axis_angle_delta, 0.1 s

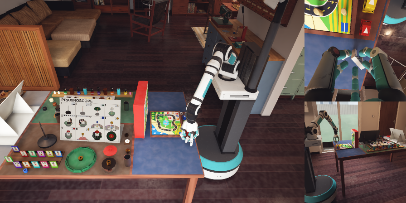R 427 468 842, 0 0 -100, -69 73 0, 42, tips 0 -29 147, 28 -9 147, 17 23 147, -17 23 147, -27 -8 147. Base. Camera 714 1437 1880, -3 -80 -60, -100 2 2

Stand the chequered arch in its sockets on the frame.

position: -0.1 -0.1 -0.9; rotation: 0.83 -0.41 -0.38 0.1; gripper: 3.1; thumb: 0.0 0.6 0.0; index: -0.5 0.1 0.0; middle: -0.3 -0.4 0.0; ring: 0.3 -0.4 0.0; little: 0.5 0.1 0.0
base: 0.0 0.0 0.0
